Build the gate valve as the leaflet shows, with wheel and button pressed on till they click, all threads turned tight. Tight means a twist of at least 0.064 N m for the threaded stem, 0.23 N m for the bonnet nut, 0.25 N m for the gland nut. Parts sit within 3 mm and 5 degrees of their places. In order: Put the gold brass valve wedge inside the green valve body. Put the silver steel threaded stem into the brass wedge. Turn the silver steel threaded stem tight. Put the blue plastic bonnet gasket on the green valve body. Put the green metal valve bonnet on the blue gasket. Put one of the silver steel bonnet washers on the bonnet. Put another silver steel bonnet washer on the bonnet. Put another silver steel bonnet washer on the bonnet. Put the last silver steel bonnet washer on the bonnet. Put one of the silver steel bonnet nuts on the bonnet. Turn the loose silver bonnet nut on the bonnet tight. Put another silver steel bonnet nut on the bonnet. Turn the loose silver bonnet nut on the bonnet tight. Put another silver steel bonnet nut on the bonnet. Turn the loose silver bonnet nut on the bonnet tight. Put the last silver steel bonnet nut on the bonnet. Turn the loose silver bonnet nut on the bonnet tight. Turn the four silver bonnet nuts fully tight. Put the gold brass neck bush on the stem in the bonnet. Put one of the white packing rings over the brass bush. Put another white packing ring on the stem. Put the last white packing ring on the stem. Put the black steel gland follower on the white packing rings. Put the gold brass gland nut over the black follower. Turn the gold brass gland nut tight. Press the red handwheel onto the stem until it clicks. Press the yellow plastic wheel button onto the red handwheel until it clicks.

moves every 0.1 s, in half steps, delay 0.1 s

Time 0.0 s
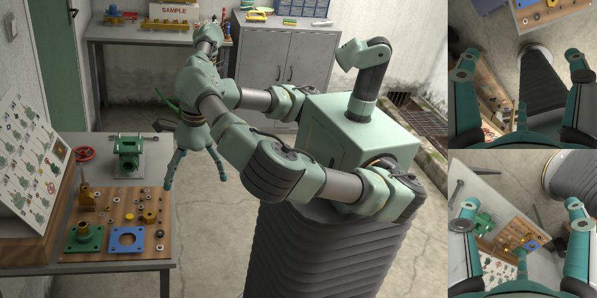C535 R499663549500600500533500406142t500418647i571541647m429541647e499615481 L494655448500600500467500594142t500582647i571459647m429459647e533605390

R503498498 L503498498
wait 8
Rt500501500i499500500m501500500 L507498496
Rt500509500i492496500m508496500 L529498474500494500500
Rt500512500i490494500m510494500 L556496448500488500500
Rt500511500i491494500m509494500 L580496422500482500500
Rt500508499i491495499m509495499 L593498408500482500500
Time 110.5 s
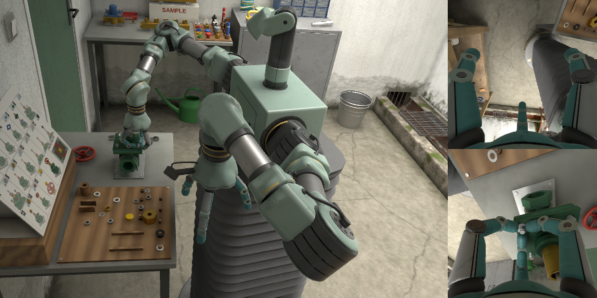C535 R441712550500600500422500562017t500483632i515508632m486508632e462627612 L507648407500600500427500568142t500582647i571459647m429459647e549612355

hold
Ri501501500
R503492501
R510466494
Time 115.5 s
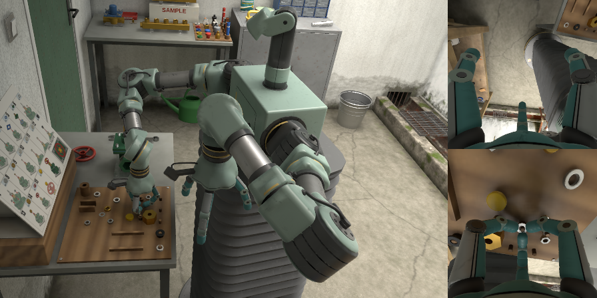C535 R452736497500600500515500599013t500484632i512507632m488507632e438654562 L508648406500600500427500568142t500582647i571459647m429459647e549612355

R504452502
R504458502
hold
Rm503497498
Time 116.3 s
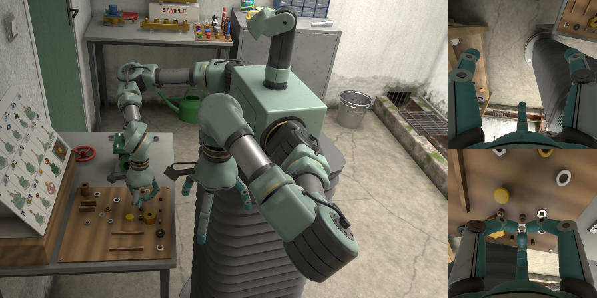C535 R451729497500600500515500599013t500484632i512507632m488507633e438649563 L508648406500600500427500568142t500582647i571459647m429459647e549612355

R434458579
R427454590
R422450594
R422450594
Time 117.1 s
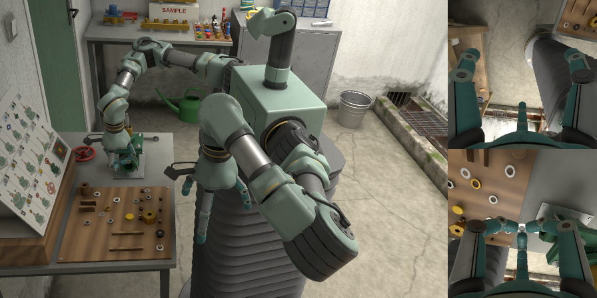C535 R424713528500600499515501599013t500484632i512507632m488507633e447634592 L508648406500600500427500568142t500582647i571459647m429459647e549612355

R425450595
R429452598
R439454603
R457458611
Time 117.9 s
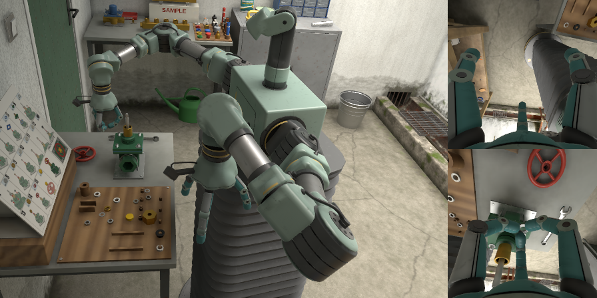C535 R412701566500600499515501599013t500486632i514505633m486504633e463628613 L507648407500600500427500568142t500582647i571459647m429459647e549612355

R554534518i495499497m506500497
R536538495
R521528488
Ri494499497
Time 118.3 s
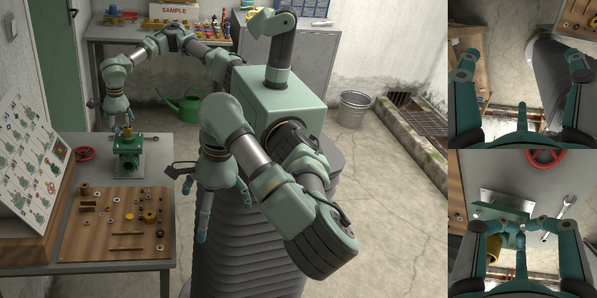C535 R419708567500600500515500599013t500487632i514506633m486505633e467630616 L507648407500600500427500568142t500582647i571459647m429459647e549612355

hold
hold
Rm506500497
Ri494500497
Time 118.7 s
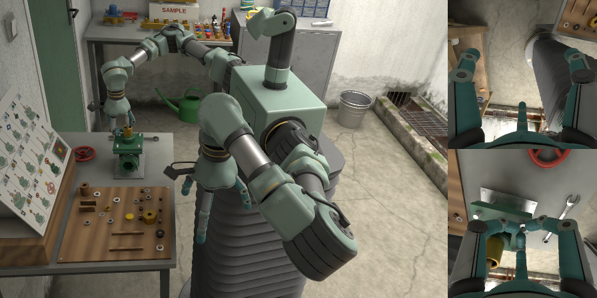C535 R420708567500600500515500599013t500487631i514506633m486505633e467630617 L507648407500600500427500568142t500582647i571459647m429459647e549612355

R502500499
R502504499m507501497
R502508499t500501500m506501497
R503510501t500499500i495499497m505500497
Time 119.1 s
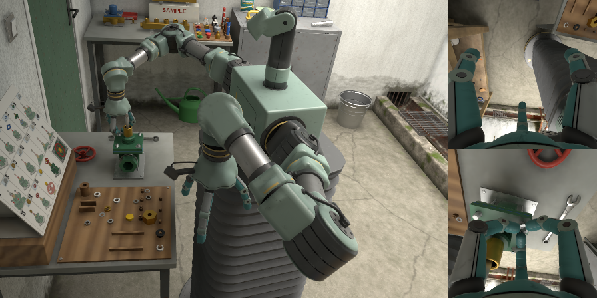C535 R420709567500600500515500599012t500488631i514506633m487505633e467631616 L507648407500600500427500568142t500582647i571459647m429459647e549612355

R503510501t500499500i494499497m506499497
R503512501t500499500m506499497
hold
R500498500500500500500t500500501
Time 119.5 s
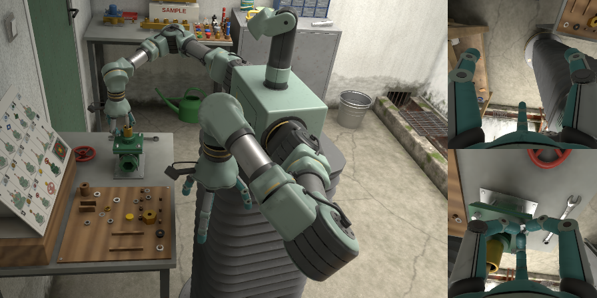C535 R420710567499600500515501599012t500488630i515506632m486505632e467631616 L508648407500600500427500568142t500582647i571459647m429459647e549612355

hold
hold
Ri494499497
hold
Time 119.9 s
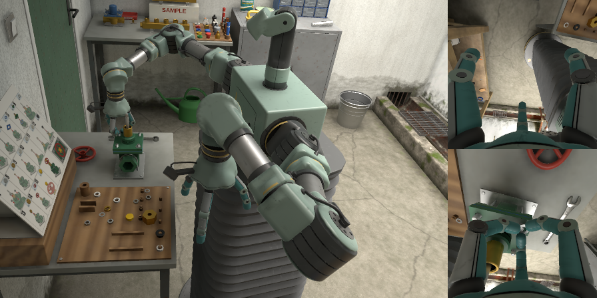C535 R419709567499600499515501599012t500488630i514506632m486505632e467631616 L507648407500600500427500568142t500582647i571459647m429459647e549612355

hold
R503498501
R503496501
R503492501
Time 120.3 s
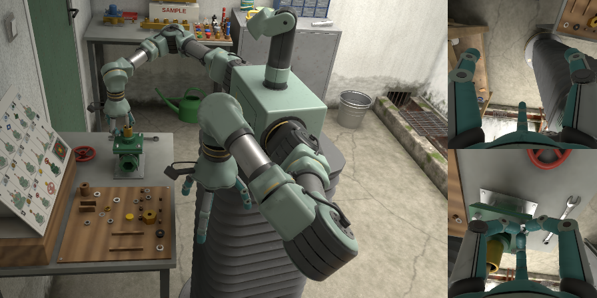C535 R419709567500600500515501599012t500488630i514506632m486505632e467631616 L507648407500600500427500568142t500582647i571459647m429459647e549612355

R503490501
Rt500499501i495500498m505500498
hold
hold
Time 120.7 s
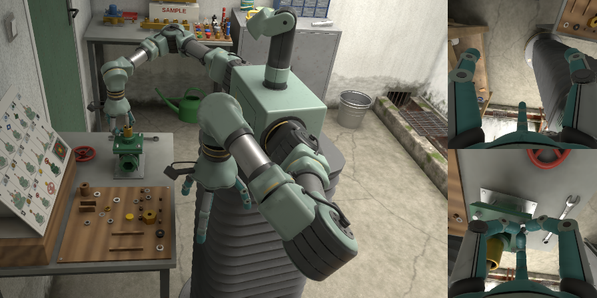C535 R420709567500600500515500599012t500488631i514506633m486505632e467631617 L507648407500600500427500568142t500582647i571459647m429459647e549612355

R502496499i494499497
R503498498
R506498499i495499498
R506502499
R504506500
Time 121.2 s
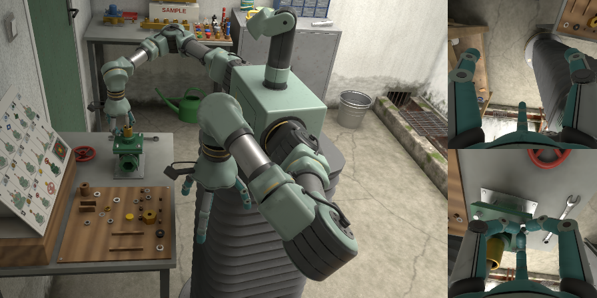C535 R420709567500600500515501599013t500487631i514506633m486505633e467631617 L507648407500600500427500568142t500582647i571459647m429459647e549612355

R503510501
R503510501502500499500
R503512501i495499497
R503498501500500500500t500501500i494499497m506499497
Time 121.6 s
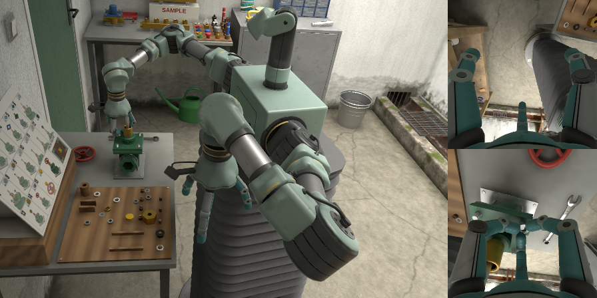C535 R420709567499600500515500599012t500488630i514506632m486505632e467631616 L508648407500600500427500568142t500582647i571459647m429459647e549612355

hold
hold
hold
hold
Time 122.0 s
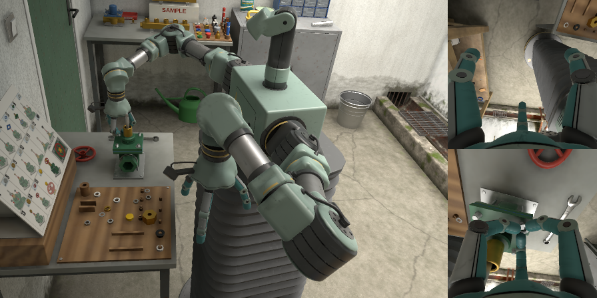C535 R420709567499600499515501599012t500488630i514506632m486505632e467631617 L507648407500600500427500568142t500582647i571459647m429459647e549612355

hold
R503494501502500499500t500498501i495500498m505500498
R503492501
R502490499
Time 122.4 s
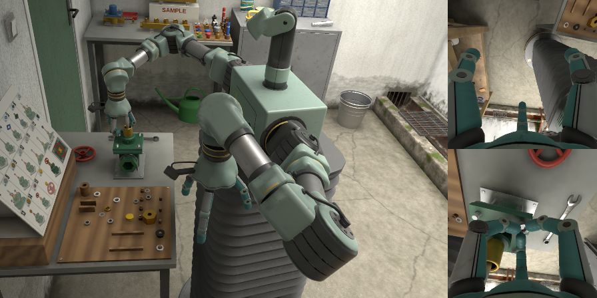C535 R420709567500600500515500599012t500487631i514506633m486505633e467631617 L507648407500600500427500568142t500582647i571459647m429459647e549612355

R502490499
hold
Rt500501500
Ri494499497m506499497
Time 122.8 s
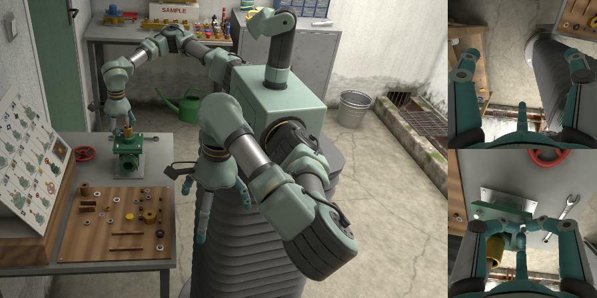C535 R420708567500600500515500599013t500487631i514506633m486505633e467631617 L507648407500600500427500568142t500582647i571459647m429459647e549612355

Rt500501499
Ri495499497
hold
R502498499i495499498m505500498
R502498496t500500501
R502502492
R503504494t500500501i495499497
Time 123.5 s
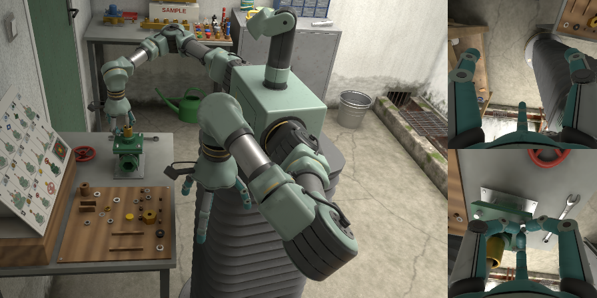C535 R420708567500600500515500599013t500487631i514506633m486505633e467631616 L507648407500600500427500568142t500582647i571459647m429459647e549612355

R502508496
R502510499500500500500t500500499
R502512499i494498496m506499496
R503512501i495499497m506499497
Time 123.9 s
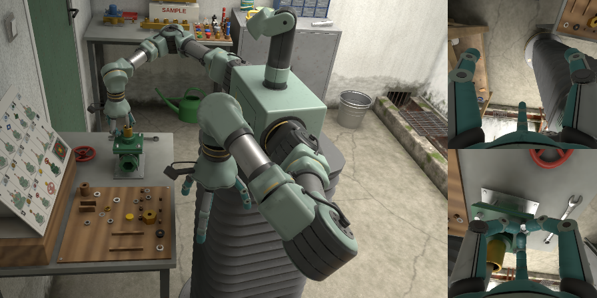C535 R420710566500600500515500599012t500488631i514506633m486505633e466631616 L507648407500600500427500568142t500582647i571459647m429459647e549612355

R503508501i494499497
R503504501i494499497
hold
hold
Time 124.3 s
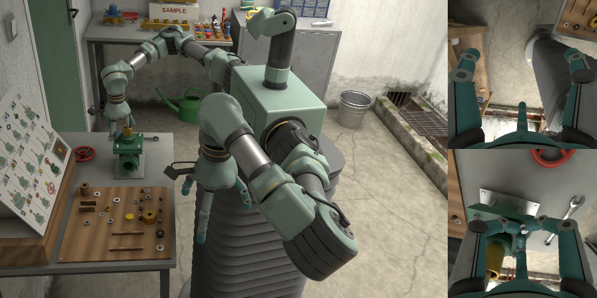C535 R420712566500600500515500599012t500487631i514506633m486505633e466632616 L507648407500600500427500568142t500582647i571459647m429459647e549612355

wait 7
Ri495500497m505500497
Rt500496501i498502498m501502498
Rt500493502i502504500m498504500
Rt500493502i503504500m496505500
hold
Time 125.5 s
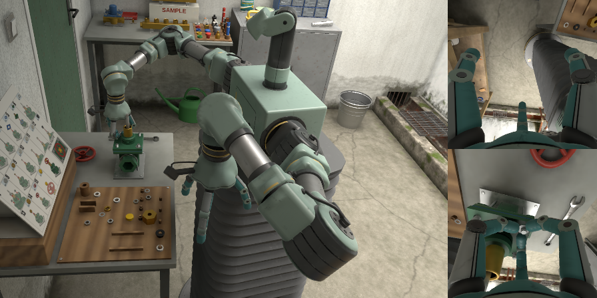C535 R420712566500600500515500599017t500483632i515508632m486507632e466632616 L507648407500600500427500568142t500582647i571459647m429459647e549612355

hold
hold
Rt500501500i499500500m501500500
R496476505t500503499i498499499m502499499
R488446511t500505498i495497497m505497497
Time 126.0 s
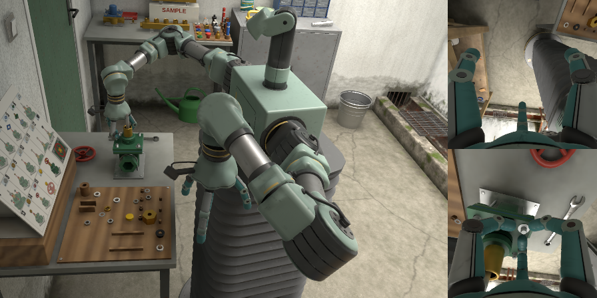C535 R420712566500600500515500599024t500480633i517510633m483510632e466632616 L507648407500600500427500568142t500582647i571459647m429459647e549612355

R468428500500504500500t500501499i499499499m501499499
R448434477500508500500t500499501i501500501m500500501
R438460439500514500500i502501502
R443486408500518500500
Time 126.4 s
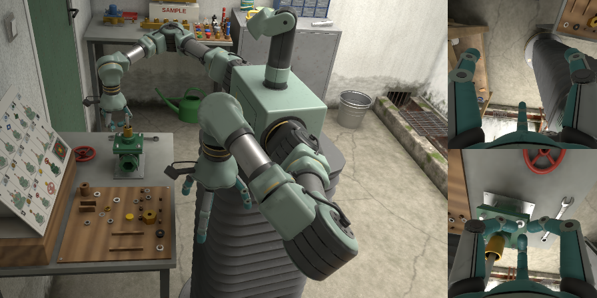C535 R415702566500600500517500599018t500483632i515508631m485509631e464628614 L508648407500600500427500568142t500582647i571459647m429459647e549612355

R465510384500522500500
R485524375501522502500
R507534374501524502500
R520538376501522502500
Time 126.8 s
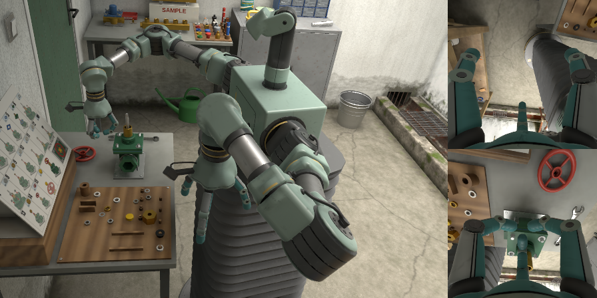C535 R407703545500600500531500595021t500482633i516509633m484509632e449629596 L507648406500600500427500568142t500582647i571459647m429459647e549612355

R530542378498522501500
R533544380498522501500
R534546382498524501500
R533546380500524500500
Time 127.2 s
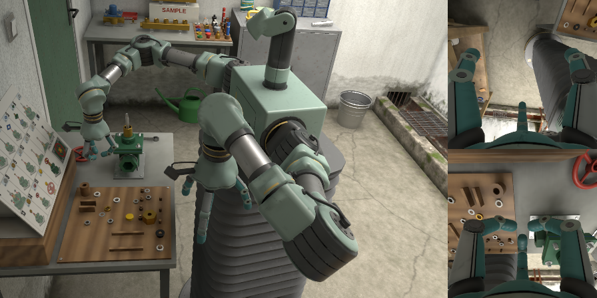C535 R411710525500600500542500591021t500482633i516509633m484509632e443634585 L508648407500600500427500568142t500582647i571459647m429459647e549612355

R533544380500524500500
R534544382500522500500
R532544390498522501500
R529546401498522501500
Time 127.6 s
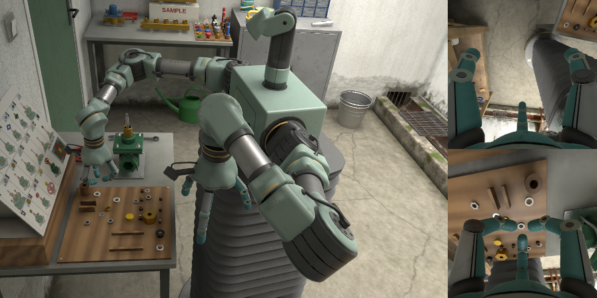C535 R417720501500600501556499583021t500482633i516509633m484509632e437643563 L507648406500600500427500568142t500582647i571459647m429459647e549612355

R522546425498520501500
R515548453498514501500
R509540479
hold
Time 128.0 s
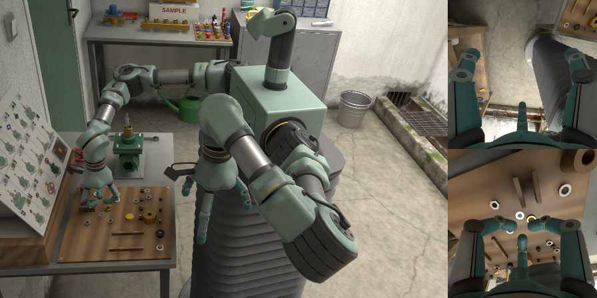C535 R421728488500600500565500576021t500482633i516509633m484509632e436648554 L508648406500600500427500568142t500582647i571459647m429459647e549612355

R501506502
hold
hold
R501502502
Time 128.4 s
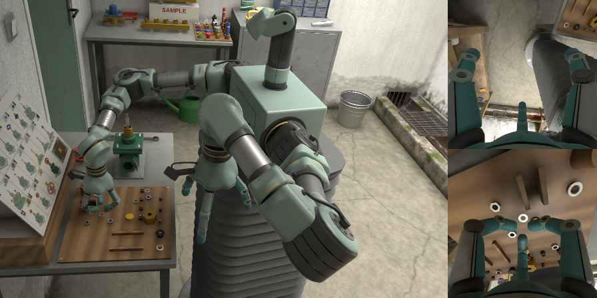C535 R421731487500600500565500576021t500482633i516509633m484509632e437651553 L508648406500600500427500568142t500582647i571459647m429459647e549612355

R502524503
R502546503
R503546505
R502530503
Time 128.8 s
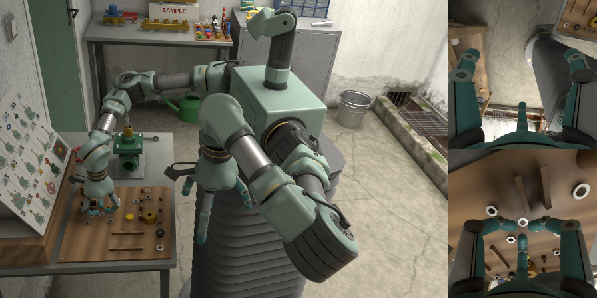C535 R421736488500600500565500576021t500482633i516509633m484509632e437653553 L508648406500600500427500568142t500582647i571459647m429459647e549612355

hold
R501504502
hold
hold
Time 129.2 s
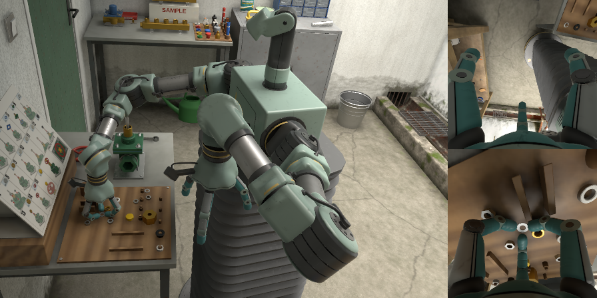C535 R421739488500600500565500576021t500482633i516509633m484509632e438656552 L508648406500600500427500568142t500582647i571459647m429459647e549612355

hold
hold
hold
R502498503
R502500503
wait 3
Rt500505500i496498500m504498500
R501500502
Rt500505500m504497500
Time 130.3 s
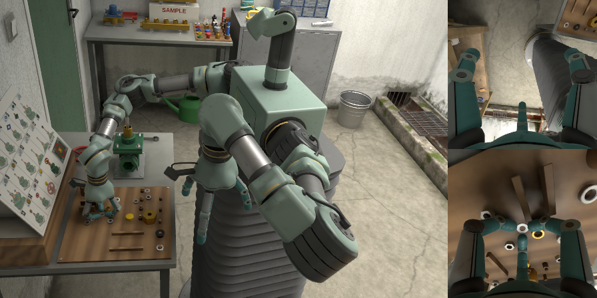C535 R421739488500600500565500576017t500484633i515508633m486508633e438656552 L508648406500600500427500568142t500582647i571459647m429459647e549612355

Rt500504500i496497500m504497500
Rt500501499i498499499m502499499
Rt500503497i495497496m505497496
hold
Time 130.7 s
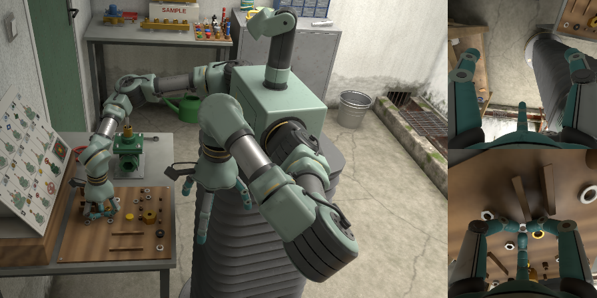C535 R421739488500600500565500576013t500486633i513508633m487508633e438656552 L508648406500600500427500568142t500582647i571459647m429459647e549612355

hold
Rt500503498
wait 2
R501494502
R501490502
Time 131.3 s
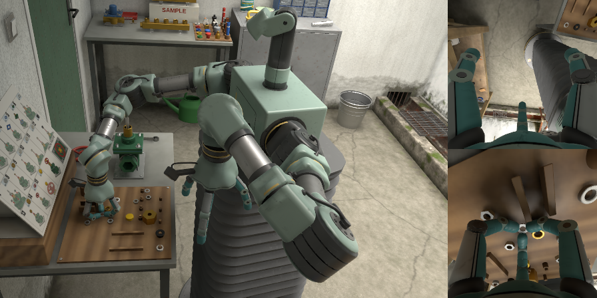C535 R421739488500600500565500576014t500486632i513508632m487508632e438656552 L508648406500600500427500568142t500582647i571459647m429459647e549612355

R501484502
R504478502
R504466502
R501458502
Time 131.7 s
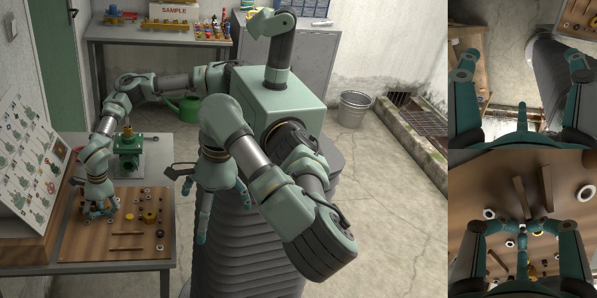C535 R421736488500600500565500576014t500486632i513508632m487508632e437654553 L508648406500600500427500568142t500582647i571459647m429459647e549612355

R501466502
hold
hold
hold
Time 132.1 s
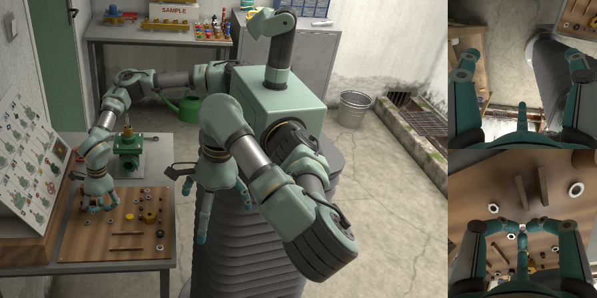C535 R421732488500600500565500576014t500486632i513508632m487508632e437651553 L508648406500600500427500568142t500582647i571459647m429459647e549612355

R500480532
R498460565500498500500
R496442599
R497436612500498500500
R495432618
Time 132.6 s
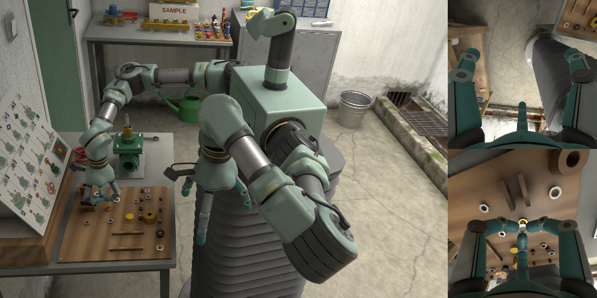C535 R420726499500600500565500576014t500486632i513508632m487508632e438645568 L508648406500600500427500568142t500582647i571459647m429459647e549612355

R495432618502498499500
R494432616
R495432618502496499500
R495432618
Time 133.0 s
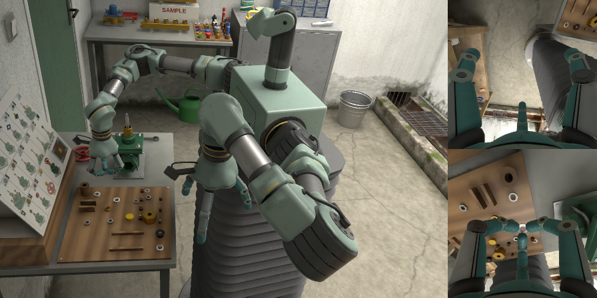C535 R419714520500600500564500577014t500486632i513508632m487508632e444636587 L508648406500600500427500568142t500582647i571459647m429459647e549612355

R499436616
R508456608500498500500
R517480596
R523512570
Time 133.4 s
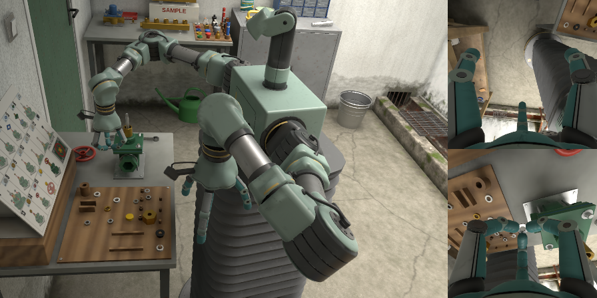C535 R419704538500600500563500578014t500486632i513508632m487508632e451631599 L508648407500600500427500568142t500582647i571459647m429459647e549612355

R520528544
R515528519
hold
R503502501
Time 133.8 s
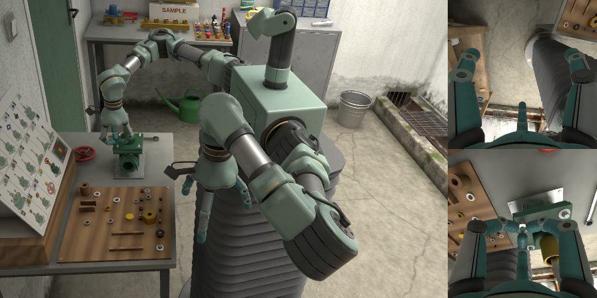C535 R422708548500600500562500578014t500486632i513508632m487508632e457633607 L507648407500600500427500568142t500582647i571459647m429459647e549612355

hold
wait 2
R503498501
R503500501
R502504499
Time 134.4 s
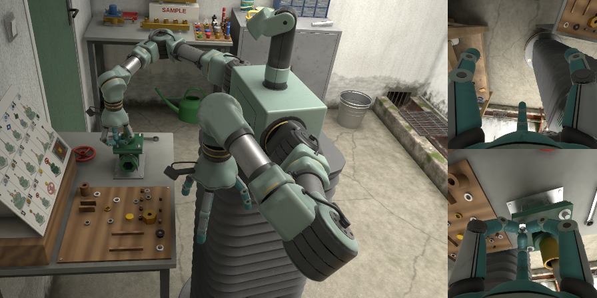C535 R422708548500600500562500578014t500486632i513508632m487508632e457633607 L507648407500600500427500568142t500582647i571459647m429459647e549612355

R502508499
R502510499
R503510501
R503510501
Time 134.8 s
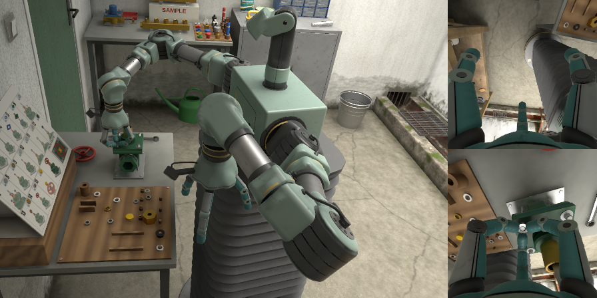C535 R422710548500600500562500578014t500486632i513508632m487508632e457634607 L507648407500600500427500568142t500582647i571459647m429459647e549612355

R503508501
hold
R501500502
hold
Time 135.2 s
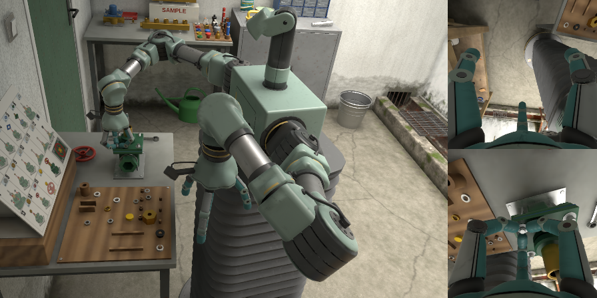C535 R422712548500600500562500578014t500486632i513508632m487508632e457635606 L507648407500600500427500568142t500582647i571459647m429459647e549612355

hold
R503498501
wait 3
R503498501
hold
hold
Rt500501499i498499498m503499498
R503498501t500501500i499500500m501500500
Rt500498500i501501500m499501500
Rt500497500i503502500m497502500
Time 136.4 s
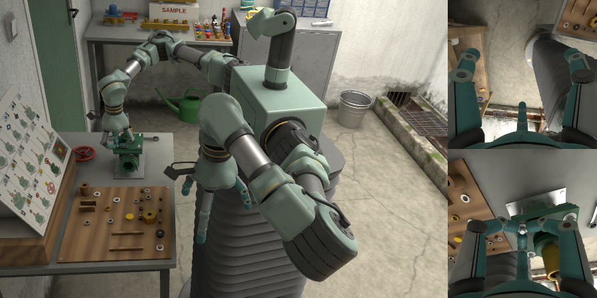C535 R422712548500600500562500578014t500485633i513508632m487507632e457635606 L507648407500600500427500568142t500582647i571459647m429459647e549612355

Rt500495500i504502500m496502500
hold
Rt500497500
hold
